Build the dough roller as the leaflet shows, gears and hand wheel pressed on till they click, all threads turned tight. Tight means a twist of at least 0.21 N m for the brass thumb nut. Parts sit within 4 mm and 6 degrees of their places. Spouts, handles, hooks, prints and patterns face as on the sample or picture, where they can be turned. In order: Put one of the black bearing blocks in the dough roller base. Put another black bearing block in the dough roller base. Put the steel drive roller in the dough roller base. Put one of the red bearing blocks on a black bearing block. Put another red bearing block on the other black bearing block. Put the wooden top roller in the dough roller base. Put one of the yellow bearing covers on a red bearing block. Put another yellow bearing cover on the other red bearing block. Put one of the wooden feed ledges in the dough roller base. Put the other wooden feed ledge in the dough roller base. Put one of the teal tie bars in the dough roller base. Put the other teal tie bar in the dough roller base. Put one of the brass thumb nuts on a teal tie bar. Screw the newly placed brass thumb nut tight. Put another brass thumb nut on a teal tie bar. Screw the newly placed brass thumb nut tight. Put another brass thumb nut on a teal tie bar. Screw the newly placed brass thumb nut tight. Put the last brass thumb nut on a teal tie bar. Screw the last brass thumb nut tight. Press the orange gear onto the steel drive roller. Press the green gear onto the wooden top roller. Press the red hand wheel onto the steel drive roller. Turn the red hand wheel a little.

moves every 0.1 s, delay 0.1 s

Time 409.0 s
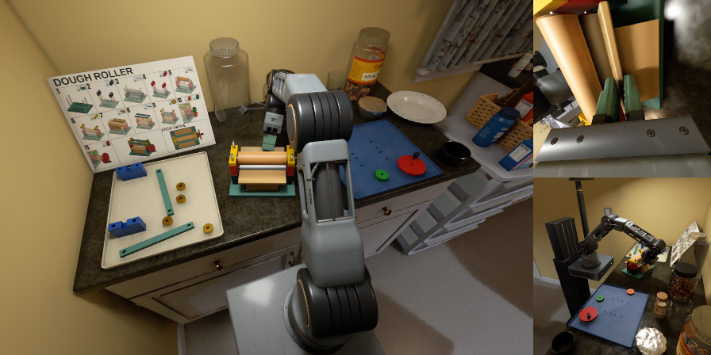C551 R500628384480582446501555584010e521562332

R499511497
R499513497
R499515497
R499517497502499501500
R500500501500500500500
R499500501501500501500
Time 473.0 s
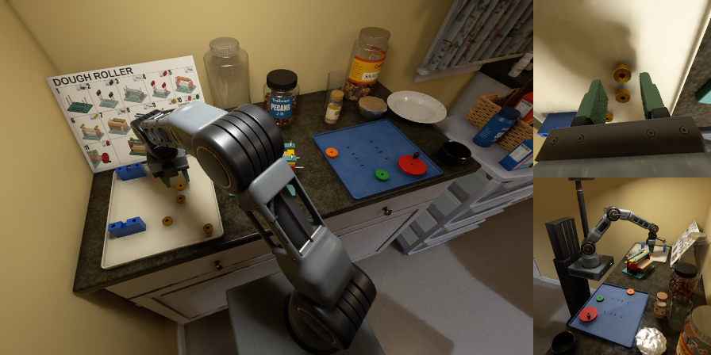C551 R431638359500600500593500538045e490555308

R500522500
R501517500
R501511500
hold
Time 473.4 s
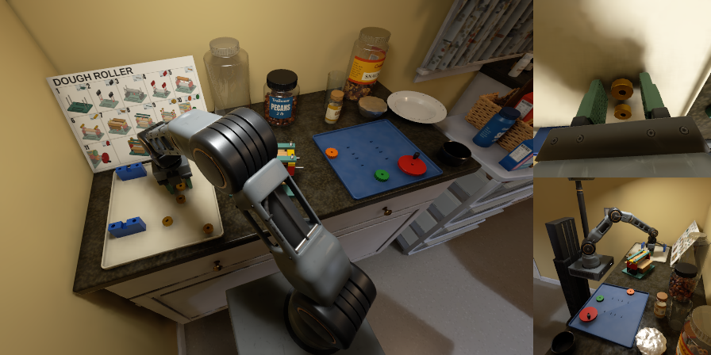C551 R432646359500600500593500538045e488558310

hold
R500499500500500501460
R500499500500500501460
R500500500500500500460
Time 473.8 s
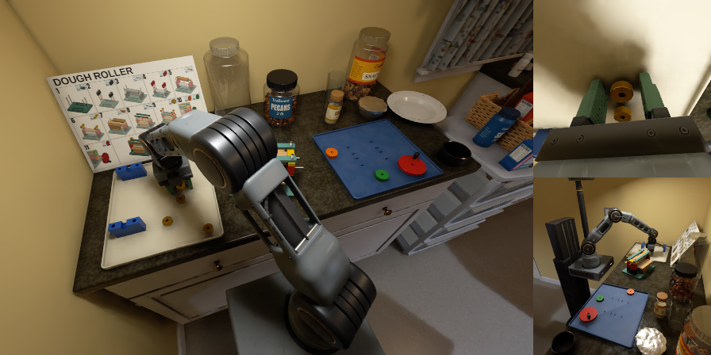C551 R432647359499600500593501538040e488558310

R500500500500500500460
hold
hold
hold
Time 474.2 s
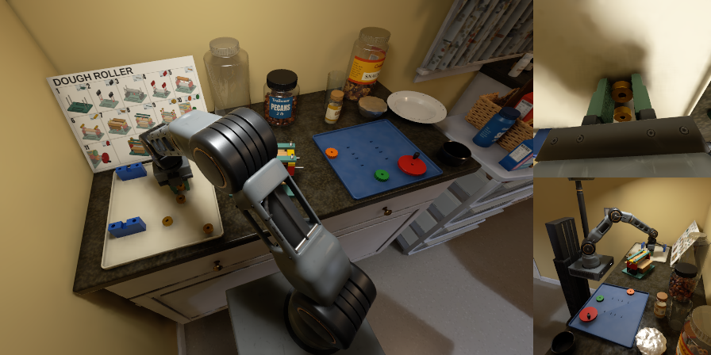C551 R432647359499600500593501538026e488558310

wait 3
R500493500
R502485500500498500500
R507477501500494500500
R513473502500490500500
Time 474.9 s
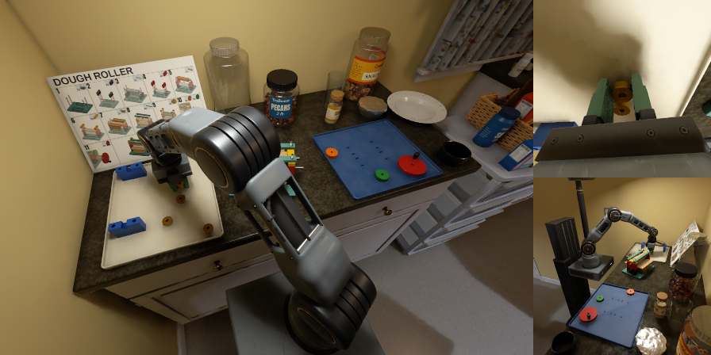C551 R432643359499600500592501540026e489557309

R519470502500486500500
R523470502500483499500
R523472503500482499500
R523476503500482500500
